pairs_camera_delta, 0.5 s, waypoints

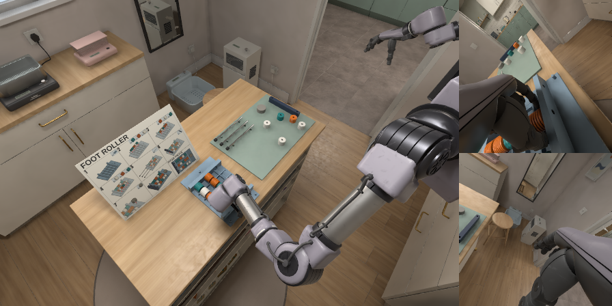R 658 -431 1092, 0 58 81, -50 -70 50, 96, tips 15 -12 123, 26 105 124, 5 106 125, -16 106 122, -40 102 103. L 18 183 1038, -13 48 87, -56 69 -47, 28, tips 15 -16 125, 23 -75 125, 5 -44 74, -11 -40 66, -27 -38 60. Base. Camera 1837, 0 -58 -81

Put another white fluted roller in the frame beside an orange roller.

R: position x=+0 y=+0 z=+0 | L: position x=+40 y=-72 z=+2 rotation rx=-3.2 ry=+3.6 rz=-2.5 grip=+5 thumb thumb_x=+0 thumb_y=+3 thumb_z=+0 index index_x=+0 index_y=-4 index_z=+0 middle middle_x=+0 middle_y=+0 middle_z=+0 ring ring_x=+0 ring_y=+0 ring_z=+0 little little_x=+0 little_y=+0 little_z=+0 | base forward=+0 left=+0 turn_left=+0.0
